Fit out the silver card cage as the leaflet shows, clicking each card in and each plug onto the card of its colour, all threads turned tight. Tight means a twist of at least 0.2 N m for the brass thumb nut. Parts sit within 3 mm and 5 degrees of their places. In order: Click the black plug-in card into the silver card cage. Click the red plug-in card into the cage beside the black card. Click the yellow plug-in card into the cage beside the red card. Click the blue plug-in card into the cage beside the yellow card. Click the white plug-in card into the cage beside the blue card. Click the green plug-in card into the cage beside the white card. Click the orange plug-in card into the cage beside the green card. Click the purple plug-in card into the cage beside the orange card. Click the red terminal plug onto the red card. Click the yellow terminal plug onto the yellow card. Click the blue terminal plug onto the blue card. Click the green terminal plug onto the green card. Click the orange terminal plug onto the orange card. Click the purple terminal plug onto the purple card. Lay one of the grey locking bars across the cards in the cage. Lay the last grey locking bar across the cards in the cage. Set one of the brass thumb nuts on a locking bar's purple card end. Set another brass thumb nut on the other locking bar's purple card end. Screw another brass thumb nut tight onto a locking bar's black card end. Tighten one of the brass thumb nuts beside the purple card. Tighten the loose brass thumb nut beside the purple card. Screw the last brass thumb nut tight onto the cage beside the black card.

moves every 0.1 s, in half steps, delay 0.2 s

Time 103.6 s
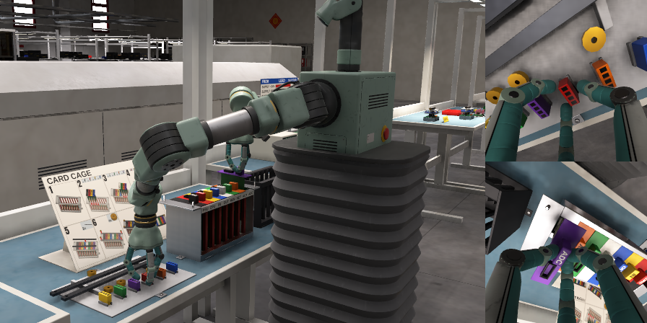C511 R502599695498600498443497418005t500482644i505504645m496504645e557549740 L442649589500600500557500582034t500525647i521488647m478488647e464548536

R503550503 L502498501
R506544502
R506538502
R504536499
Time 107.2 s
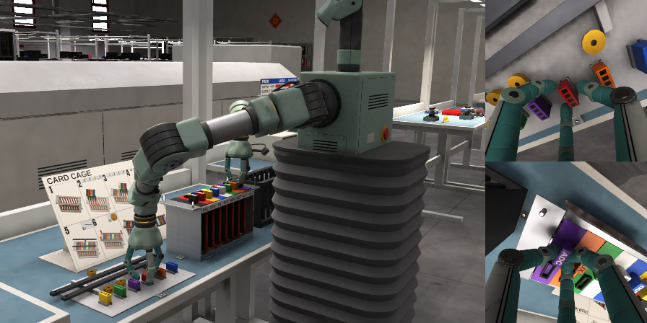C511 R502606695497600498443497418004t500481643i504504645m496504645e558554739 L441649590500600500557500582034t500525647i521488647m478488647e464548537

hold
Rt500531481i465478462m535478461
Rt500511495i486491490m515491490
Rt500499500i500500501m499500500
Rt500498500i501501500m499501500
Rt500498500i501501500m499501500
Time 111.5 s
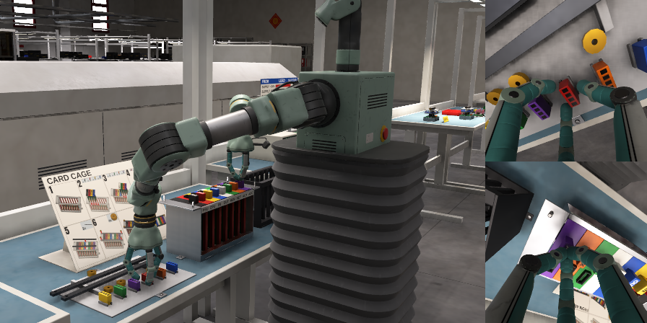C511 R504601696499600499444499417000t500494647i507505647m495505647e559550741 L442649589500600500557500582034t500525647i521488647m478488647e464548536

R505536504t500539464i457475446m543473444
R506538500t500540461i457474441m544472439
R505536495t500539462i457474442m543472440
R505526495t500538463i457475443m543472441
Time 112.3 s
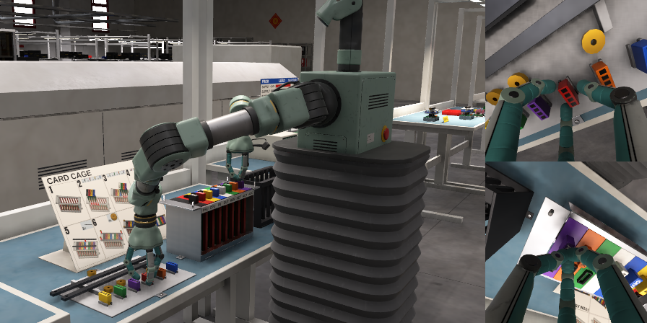C511 R503601696499600500444499417000t500497645i506504645m496505646e558550740 L441649590500600500557500582034t500525647i521488647m478488647e464548537

R505478497
hold
hold
hold
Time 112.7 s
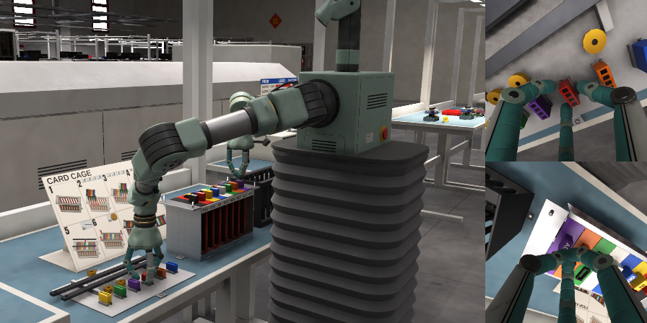C511 R504598696500600499444499417000t500497645i506504645m496505646e558548741 L442648589500600500557500582034t500525647i521488647m478488647e464548536

hold
R504498501t500534469i460476452m540474450
Rt500530474i464479459m537477457
Rt500511488i481489481m519487480
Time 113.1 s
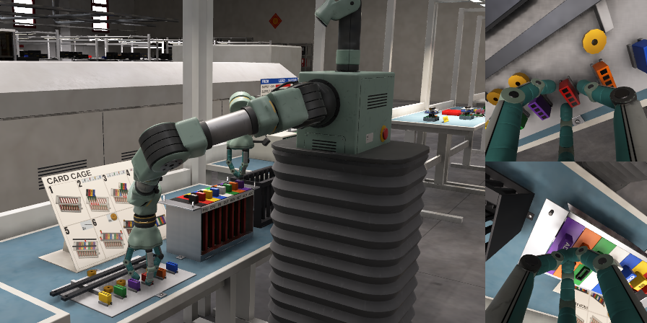C511 R503598696500600499444499417000t500497645i506504645m496505646e558548741 L441649590500600500557500582034t500525647i521488647m478488647e464548536

Rt500487499i506504498m493503498
Rt500478501i516511502m482510501
Ri516511504
Rm487508503
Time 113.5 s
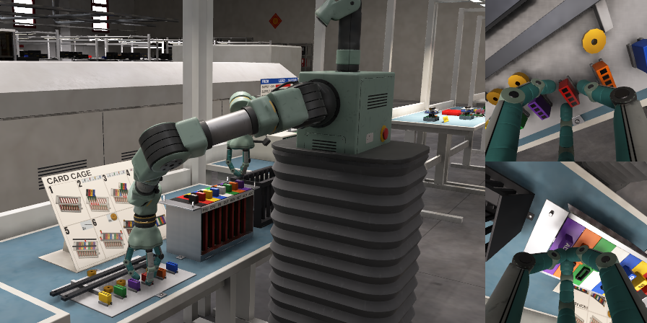C511 R504598696500600499444499417008t500486644i510506643m491507644e558548741 L442649590500600500557500582034t500525647i521488647m478488647e464548536

Rt500497501i505502501m494502501
Ri501500500m498500501
Rm500499500
Rt500501500
Ri499499500m501499500
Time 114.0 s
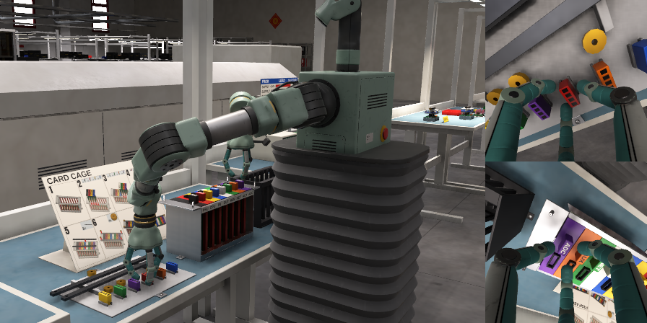C511 R504598696500600499444499417033t500476646i521513647m479513647e558548741 L441649590500600500557500582034t500525647i521488647m478488647e464548536

Rt500501500
R501500498
R497504495i499499500m501499500
R496512493
R497518495
R501522498t500501500
R502522501
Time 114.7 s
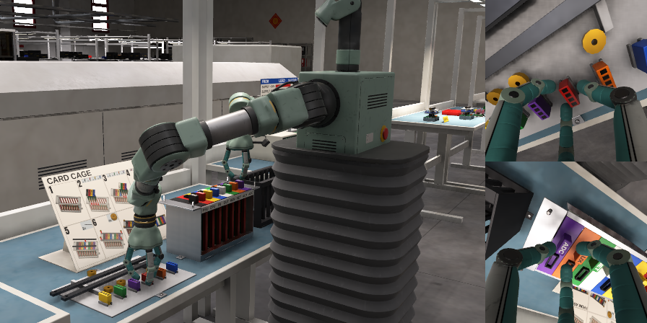C511 R503600695500600499444499417031t500476646i520512647m480512647e557549740 L441649590500600500557500582034t500525647i521488647m478488647e464548536

R504520501
R504516501
R504512501
hold
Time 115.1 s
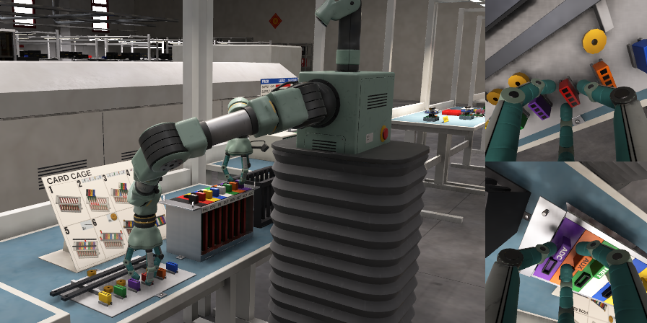C511 R503605695500600499444499417031t500477646i520512647m480512647e557552739 L441649590500600500557500582034t500525647i521488647m478488647e464548536

hold
hold
Rt500503500i496497500m504497500
Rt500504500i495497500
Rt500504501m505497500
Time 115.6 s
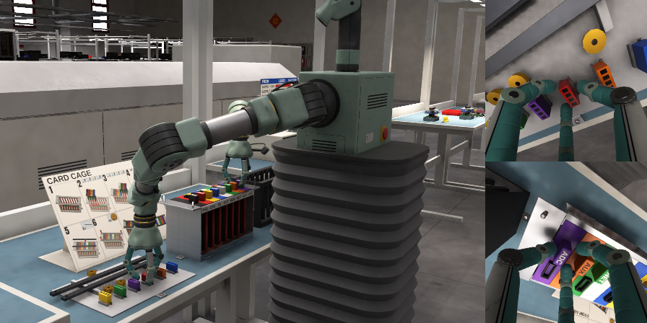C511 R503606695500600499444499417030t500477646i520512647m480512647e558553739 L441649590500600500557500582034t500525647i521488647m478488647e464548536

Rt500504501i495497500m505497500
Rt500499500i495497500m505497500
Ri495497500m505497500
Rt500511495i489494494m511494494
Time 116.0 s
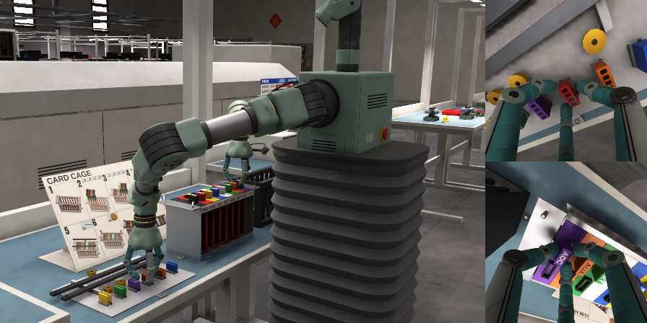C511 R503606695500600499444499417020t500481648i515509647m485509647e558553739 L441649590500600500557500582034t500525647i521488647m478488647e464548536

Rt500529485i471483476m529483476
Rt500541471i460476454m540476454
Rt500542466i463475453m537475453
Rt500541466i464474454m535474455
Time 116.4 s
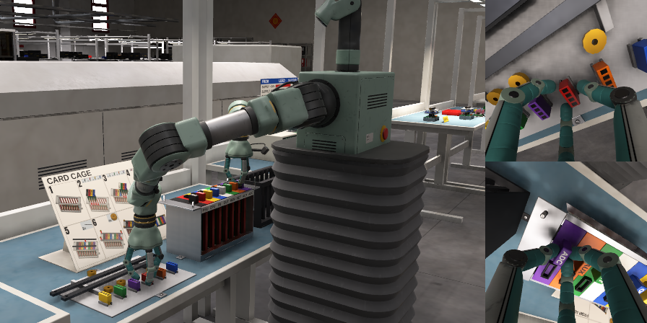C511 R503606695500600499444499417007t500484646i505507643m495507643e558553739 L441649590500600500557500582034t500525647i521488647m478488647e464548536

Rt500540467i464475453m536475453
hold
R502494499
R502492499
hold
R502490499
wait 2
Rt500523486i477484480m522484480 L502460499
Rt500499500i499500500m501500500 L502430499
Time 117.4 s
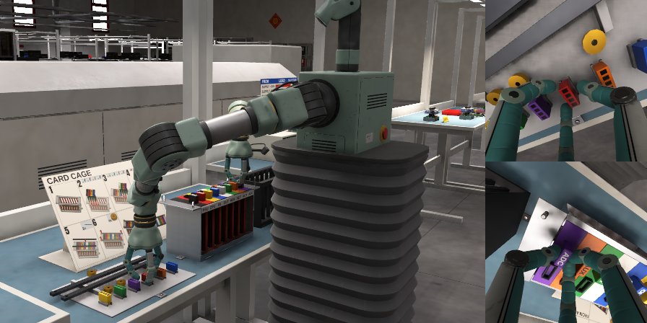C511 R503606695500600499443499418006t500484645i505507643m495508643e558553739 L441649590500600500557500582034t500525647i521488647m478488647e464548536

Rt500499500i501501500m499501500 L502438501
R502492499t500498500i502501500m498501500 L504476501501498498500
Rt500498499i503501499m498501499 L504500501
Rt500496499i508503500m493503500
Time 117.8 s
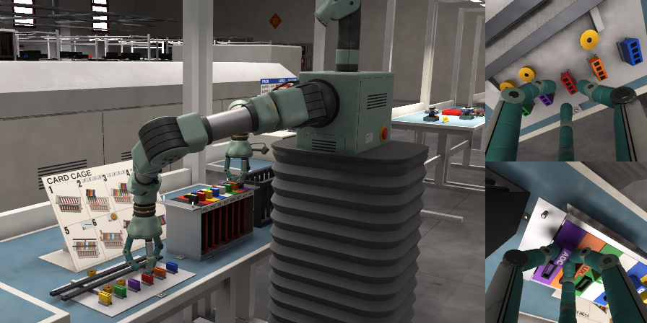C511 R503605695500600499444499417011t500481646i507509644m493509644e557552739 L442640589500600500557500582034t500525647i521488647m478488647e464544533

Rt500494500i510503502m490503502 L502500501
R504492501i509502503m490502503
R505464504500498500500t500500501i507501502m493501502
R508436508500488500500m496500501
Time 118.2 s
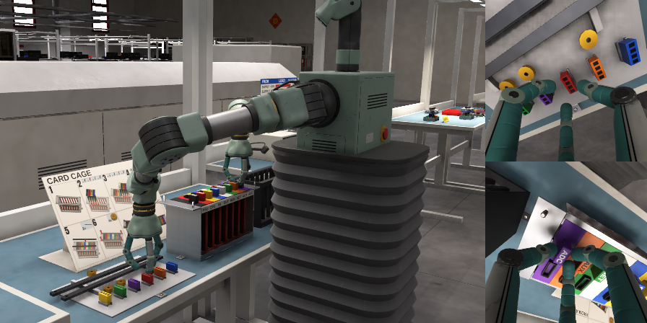C511 R502605695500600499444499417024t500476646i515511645m486511645e557552739 L441641590501600500556499583034t500525647i521488647m478488647e464544534

R516440523500452500500m497500501
R528464541500414500500
R535486553500388500500
R537492560500380500500
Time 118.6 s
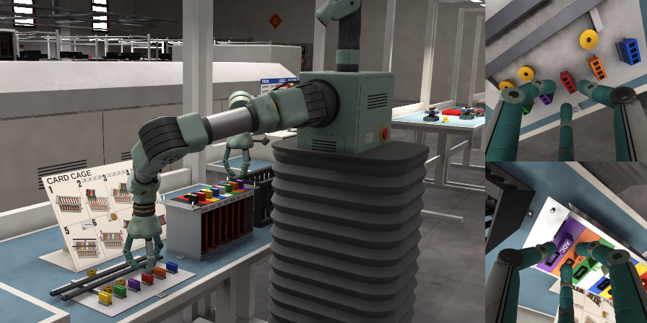C511 R504596697500600499459499409030t500477647i520512646m481511646e560543743 L441641589501600500556499583034t500525647i521488647m478488647e464544534

R537494560500378500500
R536494558500378500500
R536496556500378500500
R536494558500378500500
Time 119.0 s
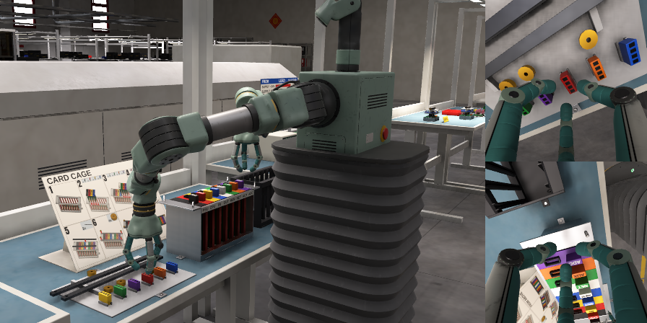C511 R510595708500600499533499406030t500477647i520512646m480511647e569535749 L442641590501600500556499583034t500525647i521488647m478488647e464544534

R538494558502378501500
R537494560502378501500
R538496558500378500500
R536496558500378500500
